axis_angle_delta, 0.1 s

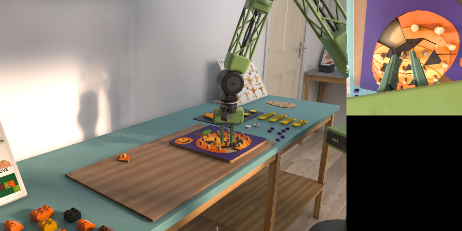R 665 -101 35, 0 0 -100, 95 -31 0, 25. Base. Camera 1195 1026 497, -26 -93 -28, -96 27 0

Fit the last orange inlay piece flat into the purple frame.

position: 1.7 0.0 1.4
base: 0.0 0.0 0.0
